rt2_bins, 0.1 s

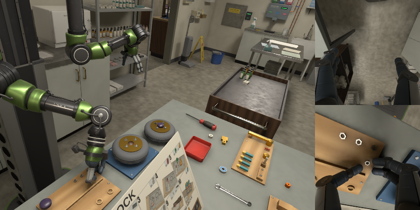R 456 -97 10, 0 0 -100, -36 93 0, 18, tips 0 -18 130, 12 18 131, -12 16 130. L 167 550 193, 4 13 -99, -98 17 -1, 126, tips 0 75 145, 12 -74 147, -12 -74 147. Base. Camera 837 -486 648, -35 79 -50, 88 46 12

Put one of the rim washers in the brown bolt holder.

0 128 128 128 128 128 128 214 128 128 128 128 128 128 128 128 128 128 128 128 128 128 128 0 128 128 128 128 128 128 128 128 128 128 128 128
